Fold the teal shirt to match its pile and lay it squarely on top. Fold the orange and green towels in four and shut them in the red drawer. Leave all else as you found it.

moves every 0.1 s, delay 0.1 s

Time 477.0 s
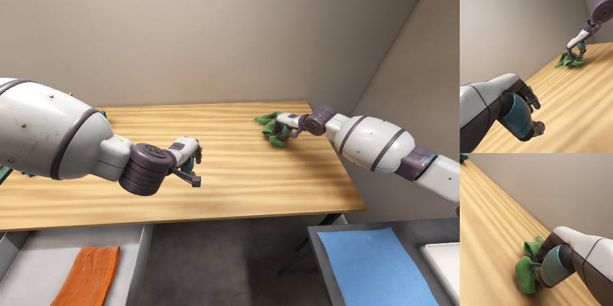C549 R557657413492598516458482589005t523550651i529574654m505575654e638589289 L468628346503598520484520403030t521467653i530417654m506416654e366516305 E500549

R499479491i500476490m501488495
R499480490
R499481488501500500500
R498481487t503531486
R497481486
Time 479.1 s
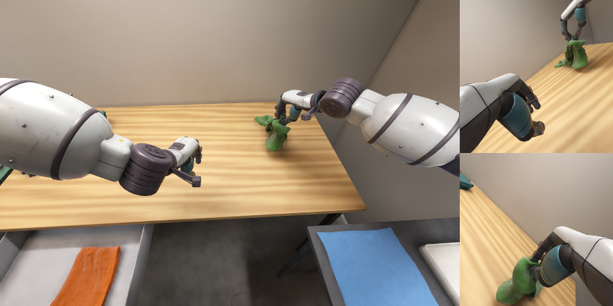C549 R551619398489597523458474587003t524549652i533573655m506573654e649577281 L468628346503598520484520403030t521467653i530417654m506416654e366516305 E500549

R491464491503499502500
R491465491503500502500
R490464490504500502500
R490463490505500502500
R489464489505500502500
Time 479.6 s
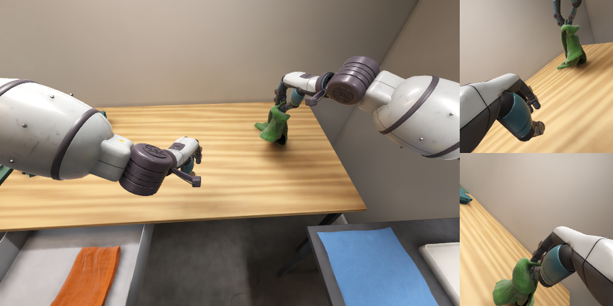C549 R546599393486594529459467585003t525550652i533573655m506573654e651572280 L468628346503598520484520403030t521467653i530417654m506416654e366516305 E500549

R489465489505499503500e503491500
R489466488505499503500t502532485e503491500
R489465488505500503500e502492501
R488464488505500502500
R488465487505500502500
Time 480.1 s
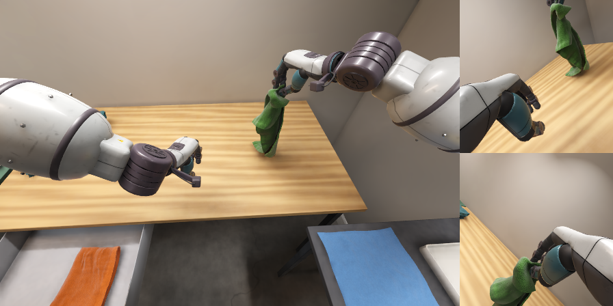C549 R540580387481591538461457582003t525550652i533573655m506573654e652568280 L468628346503598520484520403030t521467653i530417654m506416654e366516305 E500549

R488466487505500503500
R488468488505500503500
R490474489504499502500t502532485
R493481492503499501500
R496489496
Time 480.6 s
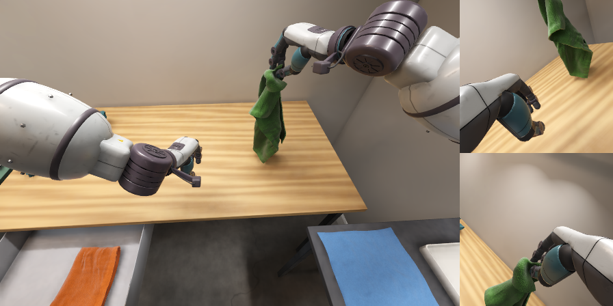C549 R534562381478586546463449578003t525551651i533574655m506573654e652565282 L468628346503598520484520403030t521467653i530417654m506416654e366516305 E500549

Rm500488495
hold
hold
Ri496474489
hold
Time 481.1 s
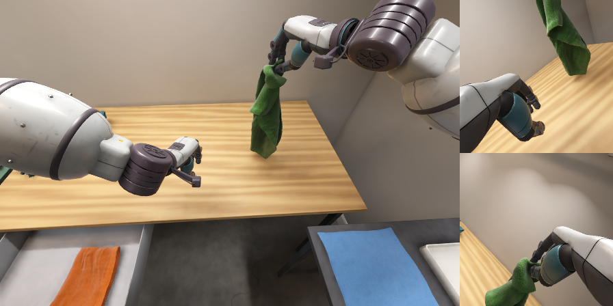C549 R533560380477585547462448577002t525551652i533574655m505572654e652565283 L468628346503598520484520403030t521467653i530417654m506416654e366516305 E500549

hold
hold
hold
Rm502489495
hold
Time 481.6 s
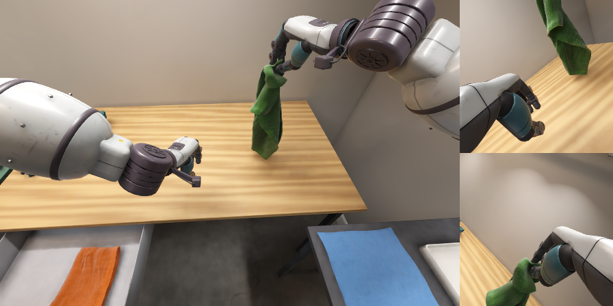C549 R533560380477585547462448577002t523551652i530574655m505571654e652565283 L468628346503598520484520403030t521467653i530417654m506416654e366516305 E500549

hold
hold
hold
hold
hold
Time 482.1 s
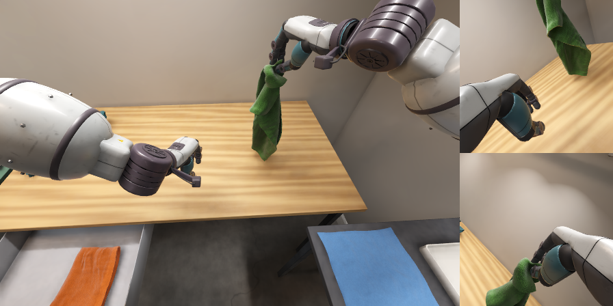C549 R533560380477585547462448577002t523551652i530574655m506572654e652565283 L468628346503598520484520403030t521467653i530417654m506416654e366516305 E500549

hold
hold
hold
hold
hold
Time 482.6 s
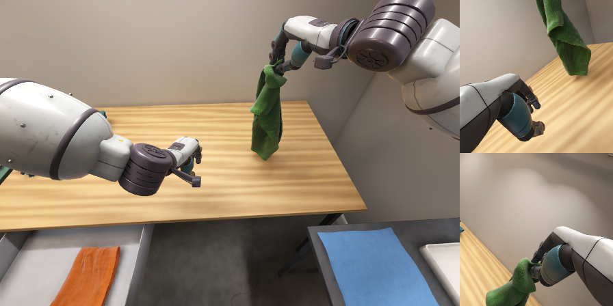C549 R533560380477585547462448577002t523551652i530574655m506572654e652565283 L468628346503598520484520403030t521467653i530417654m506416654e366516305 E500549

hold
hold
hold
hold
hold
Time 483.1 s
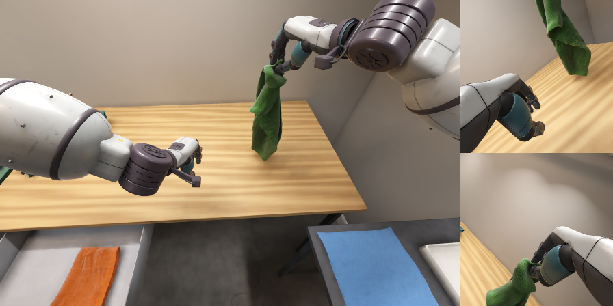C549 R533560380477585547462448577002t523551652i530574655m506572654e652565283 L468628346503598520484520403030t521467653i530417654m506416654e366516305 E500549

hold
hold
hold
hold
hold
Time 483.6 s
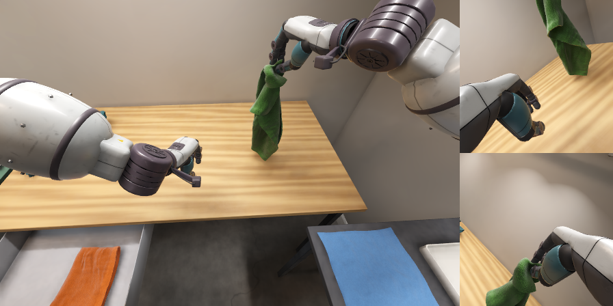C549 R533560380477585547462448577002t523551652i530574655m506572654e652565283 L468628346503598520484520403030t521467653i530417654m506416654e366516305 E500549

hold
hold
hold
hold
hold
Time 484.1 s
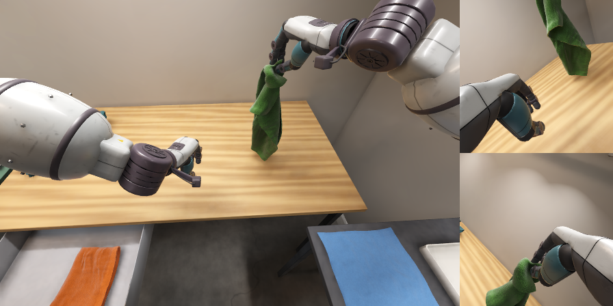C549 R533560380477585547462448577002t523551652i530574655m506572654e652565283 L468628346503598520484520403030t521467653i530417654m506416654e366516305 E500549

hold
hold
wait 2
R499497500501499500500 L489500500498499499500
R498494499501497500500 L476500501497497498500
R496491498500495500500 L462499501495495498500
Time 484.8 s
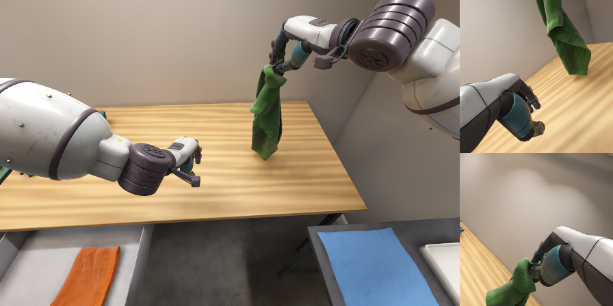C549 R533559380477585547462448576002t523551652i530574655m506572654e651565283 L467628346504598519484519403030t522467653i530417654m506416654e364515303 E500549

R494488497500494500500e502490500 L454499500493494497500
R494486497500493500500 L453499499493494496500
R495485498500493500500 L456500499493494496500
R495486499500493501500 L460501498492493495500
R495485499500492501500 L463500498493493493500
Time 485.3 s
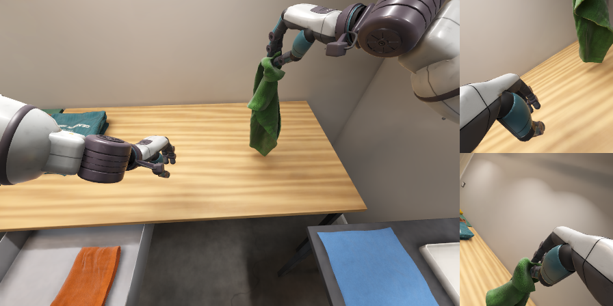C549 R530553379472585544454447571002t524551652i530574655m506571654e652561284 L445628346509599508495509401030t522467653i530417654m506416654e347515281 E500549

R495484498500491500500 L464500494494493489500
R494482497500491500500 L465499489494493487500
R493482497500491500500 L472499488495494486500
R493483497500491500500t502532484i499473488 L481499489495494485500
R495485499500491500500 L490500492497495484500
